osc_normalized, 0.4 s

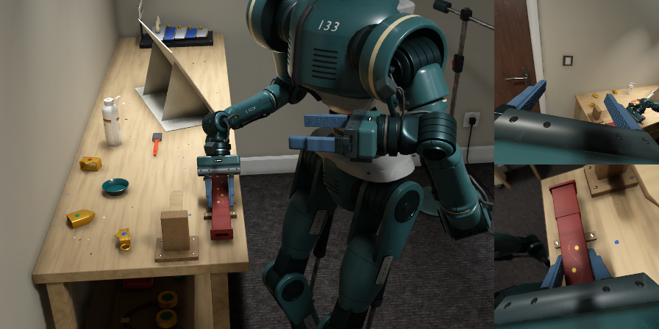R 273 -163 21, 28 52 -81, 88 -48 0, 44. L 366 309 436, 67 -74 -7, -74 -66 -13, 110. Base. Camera 942 1067 890, -46 -75 -48, -85 53 -2

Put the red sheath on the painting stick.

[-0.020, -0.199, 0.363, 0.000, 0.000, 0.000, 0.39, 0.000, 0.000, 0.000, 0.000, 0.000, 0.000, -1.00, 0.000, 0.000, 0.000]
